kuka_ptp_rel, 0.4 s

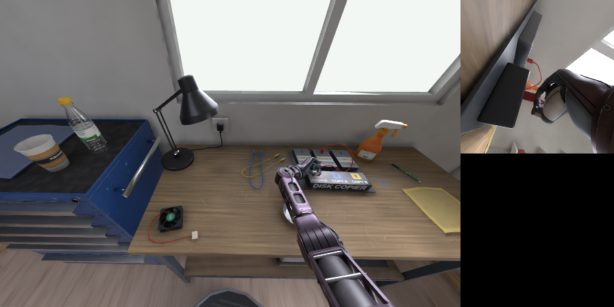R joints 42 5 -26 47 -67 -68 24, 646 -291 73, 2 -97 -26, 97 -5 25, 0, tips 11 32 91, 16 45 92, 5 38 53, -9 36 47, -18 35 43. Torso joints 653. Base. Head 11 42. Camera 128 16 581, 73 14 -67, 19 -98 0

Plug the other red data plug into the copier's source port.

PTP_REL {A1 -0.70, A2 0.37, A3 0.41, A4 3.06, A5 0.59, A6 -0.65, A7 -2.28}
GRIP(19.0)
SET_thumb({thumb_x -3.3, thumb_y -26.1, thumb_z 7.0})
SET_index({index_x -4.9, index_y 30.0, index_z 5.4})
SET_middle({middle_x 0.0, middle_y 0.0, middle_z 6.9})
SET_ring({ring_x 0.1, ring_y -1.7, ring_z 4.8})
SET_little({little_x 0.7, little_y -2.5, little_z 5.2})
